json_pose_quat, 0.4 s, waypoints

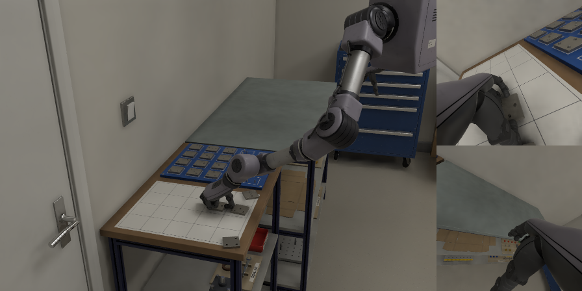R 363 -401 196, 0 0 -100, 100 0 0, 96, tips 15 -12 123, 26 105 124, 5 106 125, -16 106 122, -40 102 103. L 318 591 -4, 7 -14 -99, -81 -58 3, 28, tips 16 -16 108, 24 -75 108, 5 -43 71, -11 -40 63, -27 -37 57. Base. Camera -676 1475 809, 68 -61 -40, -68 -74 -2
{"right": {"position": [0.363, -0.401, 0.196], "rotation": [0.000, -0.707, -0.707, -0.001], "gripper": 0.096, "thumb": [0.015, -0.012, 0.123], "index": [0.026, 0.105, 0.124], "middle": [0.005, 0.106, 0.125], "ring": [-0.016, 0.106, 0.122], "little": [-0.040, 0.102, 0.103]}, "left": {"position": [0.318, 0.591, -0.004], "rotation": [0.047, 0.887, -0.455, 0.063], "gripper": 0.028, "thumb": [0.016, -0.016, 0.108], "index": [0.024, -0.075, 0.108], "middle": [0.005, -0.043, 0.071], "ring": [-0.011, -0.040, 0.063], "little": [-0.027, -0.037, 0.057]}, "base": [0.000, 0.000, 0.000]}

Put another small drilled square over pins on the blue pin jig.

{"right": {"position": [0.363, -0.402, 0.196], "rotation": [0.000, -0.707, -0.707, 0.000]}, "left": {"position": [0.317, 0.588, 0.014], "rotation": [0.043, 0.892, -0.446, 0.066], "gripper": 0.012, "thumb": [0.017, -0.036, 0.103], "index": [0.022, -0.058, 0.102], "middle": [0.005, -0.043, 0.066], "ring": [-0.011, -0.040, 0.059], "little": [-0.027, -0.037, 0.054]}}
